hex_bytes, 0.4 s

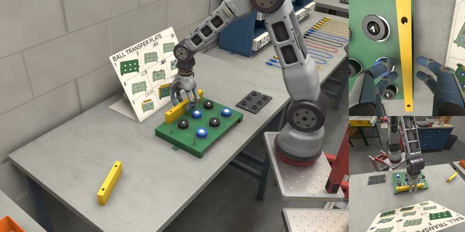R 49 819 1224, 0 100 0, -77 0 64, 43, tips 18 -30 146, 18 30 146, -18 30 146, -18 -30 146. Base. Camera 892, 1 58 81, 100 -1 0

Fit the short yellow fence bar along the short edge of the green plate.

8387F36B58018007C7A6C800800800800800800800800800800800800800800800
